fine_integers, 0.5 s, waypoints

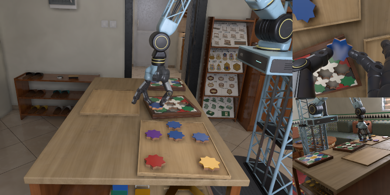R 637 176 85, 0 0 -100, 98 -20 0, 34, tips 0 -31 175, 30 98 175, 0 27 178, -30 98 175. Base. Camera 680 1173 466, 0 -94 -34, -100 -2 4
63671,17645,8520,24331,19854,41,3442,0,-3121,17549,3034,9847,17475,0,2650,17784,-3034,9847,17493,0,0,0

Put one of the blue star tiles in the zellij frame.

62674,8062,7497,24197,20090,-15,2010,0,-1222,16949,3034,9625,17595,0,-250,16584,-3034,9591,17512,31,2,1
